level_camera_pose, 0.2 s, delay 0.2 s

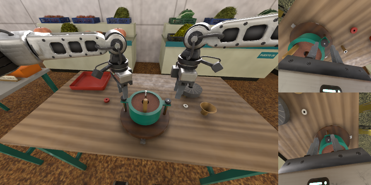R 165 262 301, 0 100 0, -20 0 -98, 40. L -73 280 317, 0 100 0, -54 0 84, 40. Base. Head 3 41. Camera 438, 0 66 75, 100 0 0
R541565325500600500480500402040 L482570329500600500446500584040 B500500500 E500500

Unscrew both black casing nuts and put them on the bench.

R534569324500600500477500403040
